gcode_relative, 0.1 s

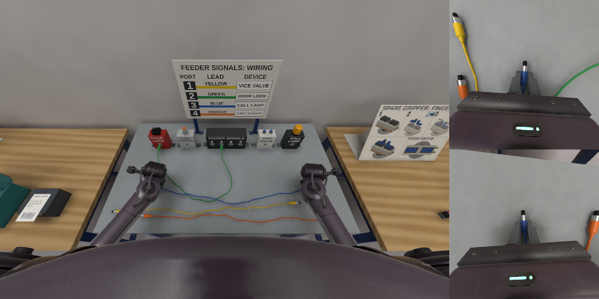R 402 -408 17, 10 -41 -91, -97 -22 0, 13. L 409 339 17, 10 41 -91, 97 -24 0, 14. Base. Head 0 55. Camera 126 0 724, 57 0 -82, 0 -100 0

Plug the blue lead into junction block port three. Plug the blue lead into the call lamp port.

T1 G91 G1 X1.4 Y0.0 Z9.7 A0.0 B0.0 C1.0 S0.0
T2 G91 G1 X2.4 Y-1.1 Z11.7 A0.0 B0.0 C-1.0 S0.0
